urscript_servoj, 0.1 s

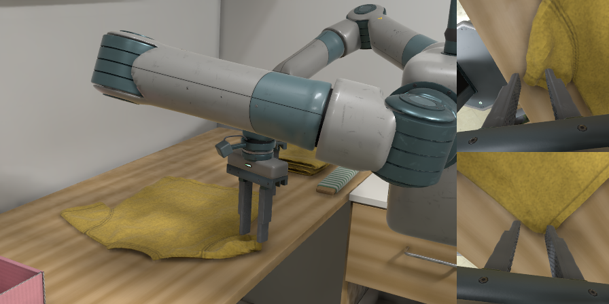R joints 109 47 -124 122 91 -67 31, 507 -257 843, 0 0 -100, 63 -77 0, 40. L joints 101 15 -110 127 -92 70 3, 413 12 844, 0 0 -100, 95 -30 0, 40. Torso joints 638. Base. Camera -93 1068 1372, 46 -84 -29, -87 -49 4
servoj([1.9033, 0.8252, -2.1668, 2.1282, 1.5799, -1.1638, 0.5484]) # right
rq_move(175) # right
servoj([1.7552, 0.2620, -1.9198, 2.2083, -1.6058, 1.2240, 0.0475]) # left
rq_move(176) # left
set_torso([0.638])
set_base([0.000, 0.000, 0.0000])

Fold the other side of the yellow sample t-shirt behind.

servoj([1.9063, 0.8348, -2.1618, 2.1239, 1.5865, -1.1716, 0.3247]) # right
servoj([1.7572, 0.2646, -1.9152, 2.2070, -1.5992, 1.2273, 0.2514]) # left
